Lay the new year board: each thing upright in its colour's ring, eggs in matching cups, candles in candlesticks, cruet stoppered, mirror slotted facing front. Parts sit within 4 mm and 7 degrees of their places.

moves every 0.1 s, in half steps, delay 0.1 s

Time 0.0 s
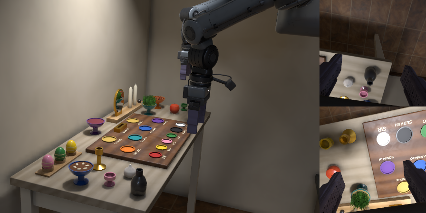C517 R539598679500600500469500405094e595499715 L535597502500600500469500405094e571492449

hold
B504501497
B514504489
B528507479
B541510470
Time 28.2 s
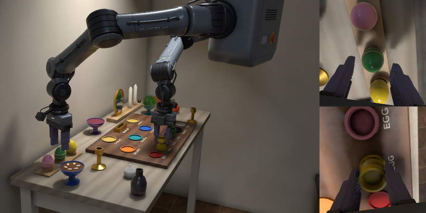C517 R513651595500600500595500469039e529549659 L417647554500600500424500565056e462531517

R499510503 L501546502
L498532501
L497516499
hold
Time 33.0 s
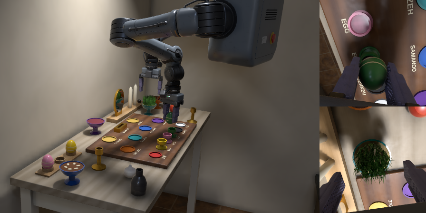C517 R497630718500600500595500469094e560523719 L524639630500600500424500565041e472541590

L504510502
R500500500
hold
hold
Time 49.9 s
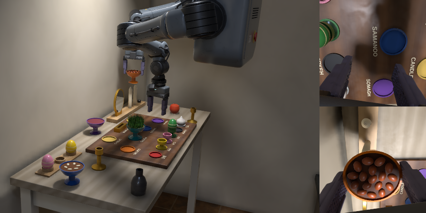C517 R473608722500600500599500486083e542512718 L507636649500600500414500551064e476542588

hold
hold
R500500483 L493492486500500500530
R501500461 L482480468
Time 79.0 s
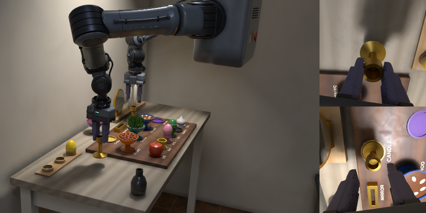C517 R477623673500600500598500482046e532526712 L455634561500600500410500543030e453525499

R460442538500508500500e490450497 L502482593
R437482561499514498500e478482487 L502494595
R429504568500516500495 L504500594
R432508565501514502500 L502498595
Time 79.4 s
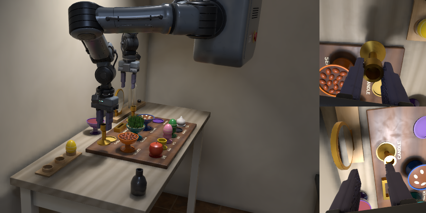C517 R465616684500600500596500473036e528520710 L456632581500600500410500543030e448526519

R449508553500510500496 L502498595
R465504534500508500500 L502502595
R485502516 L504508588
R496502506 L504514575
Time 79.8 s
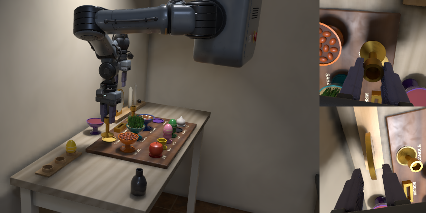C517 R457617692500600499594500467032e524521706 L456633602500600500410500543030e449529538

L503520548
L500524519e506510528
L497516503
hold
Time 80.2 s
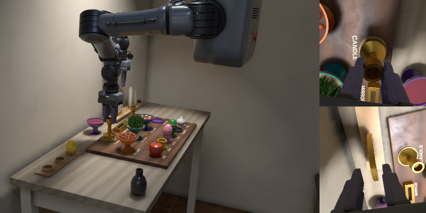C517 R457618692500600500595500467032e524521706 L457637609500600500410500543030e450532545

L500498500
hold
R500504500 L500500500
R502518499 L500508500
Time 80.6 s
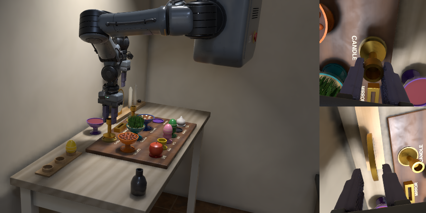C517 R457618692500600500594500467032e524521706 L457637609500600500410500543030e450532545

R501534497 L500518500
R501540497 L500522500
R499534498 L500518500
R500520500
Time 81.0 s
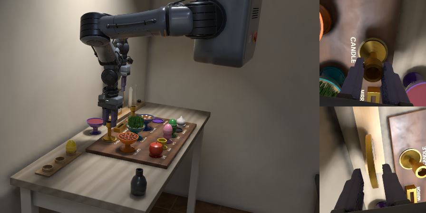C517 R458625692500600500594500467032e523525705 L457642609500600500410500543030e451534546

hold
hold
L500500500
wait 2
R500500500500500500495 L500500500500500500516
hold
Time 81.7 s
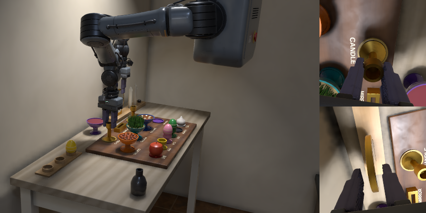C517 R457626692500600500594500467032e523526705 L457642609500600500410500543030e451534546

hold
hold
hold
R500500500500500500495
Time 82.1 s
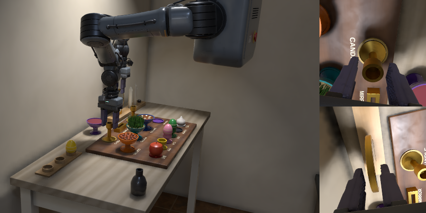C517 R457626692500600500594500467027e523526705 L457642609500600500410500543046e451534546

hold
R500500500500500500495
hold
R500500500500500500495
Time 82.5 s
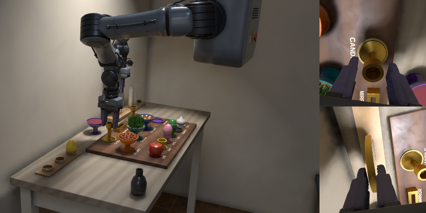C517 R457626692500600500594500467017e523526705 L457642609500600500410500543046e451534546

hold
R500500500500500500497
hold
R500500500500500500497
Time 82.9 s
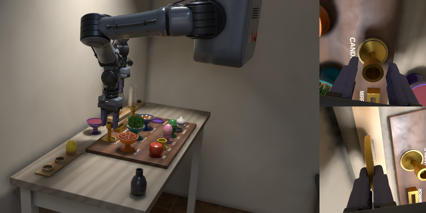C517 R457626692500600500594500467010e523526705 L457642609500600500410500543046e451534546

hold
hold
R500492500 L500492500
R500476500 L500476500
R500458500 L494456496500500500511
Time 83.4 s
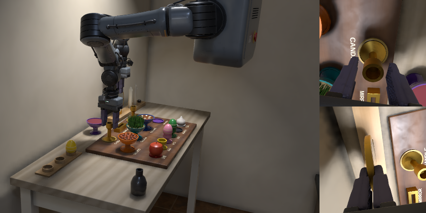C517 R458625692500600500594500467010e523525706 L457641609500600500410500543046e450533546

R499444498e505464507 L487440488
R503442478e503458503 L472450470
R506446447500498500500e496454495 L450476444
R512464421e490470489 L437504427
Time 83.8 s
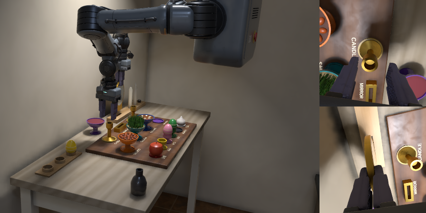C517 R458613689500600500594500467010e524516706 L452630604500600500410500543047e448526537

R513484408500498500500e483476483 L433520426
R517500407e476482475 L435528428
R515502405500498500500e473492473 L435528428
R512502404e469502469 L435530428
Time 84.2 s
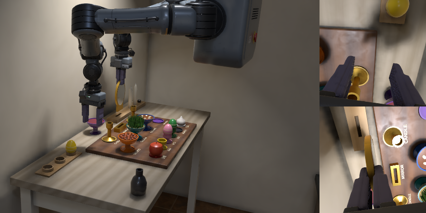C517 R461610668500600500595501469010e519513701 L437634588500600500410500543057e448527524

R515504405499498498500e469504467 L439528433
R514504410499496498500 L450524444
R514502414 L463516462
R510506435 L478508480
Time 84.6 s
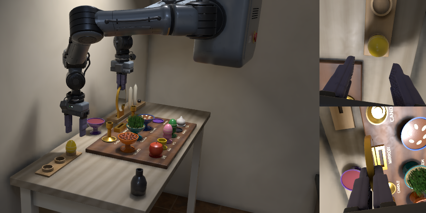C517 R464611648500600500596500471010e512514693 L425640574500600500410500543057e449529518

R506518464 L493504492
R502520489
hold
hold
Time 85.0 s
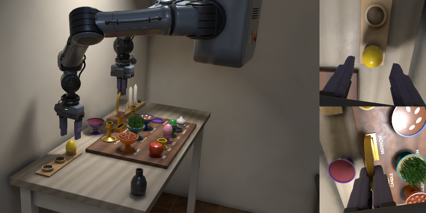C517 R465615641500600500596500471010e510517691 L424641572500600500410500543057e449529517

hold
R500504500 L500514500
R500508500 L501532502
R500510500 L501548502e501524521
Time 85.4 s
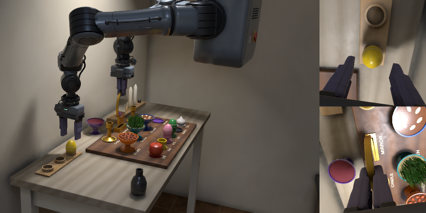C517 R465615641500600500596500471010e510517691 L423643572500600500410500543057e449531518

R500510500 L499554503e503528520
R497510499 L500546500e504526516
R500510500 L502532499
R500510500 L498516501
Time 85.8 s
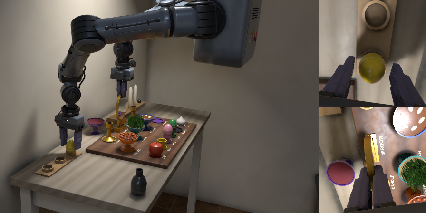C517 R465618641500600500596500471010e510518690 L424654572500600500410500543057e450536522

R500510500
hold
R502506499
hold
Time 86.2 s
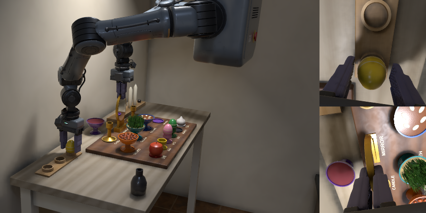C517 R465619641500600500596500471010e509519690 L423655572500600500410500543057e450537522

hold
hold
hold
R500506500
R500514500
